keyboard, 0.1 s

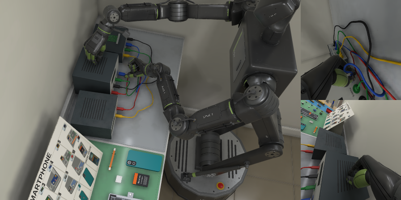R -141 1180 953, -4 100 -4, -65 -6 -76, 0, tips 14 37 124, 16 56 126, 6 43 74, -10 41 66, -21 39 59. L -4 1306 977, -82 56 -10, -2 -20 -98, 0, tips 14 -39 125, 23 -50 126, 6 -45 63, -10 -43 56, -22 -41 51. Base. Camera 1345, 7 84 54, 100 -8 0

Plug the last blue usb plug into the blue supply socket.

L> a1
